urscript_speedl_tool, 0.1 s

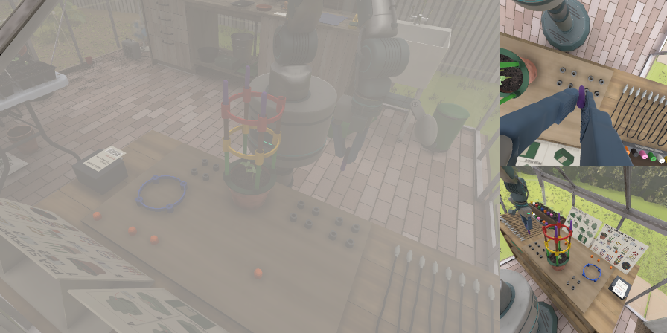R 269 452 566, 1 100 -1, 87 -1 -50, 10. Base. Camera 1533, 3 66 75, 100 -4 0

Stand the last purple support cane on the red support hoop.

speedl(in_tool([-0.005, -0.142, -0.174, -0.01, 0.02, 0.08]), a=5)
rq_move(254)
set_base([0.000, 0.000, 0.00])
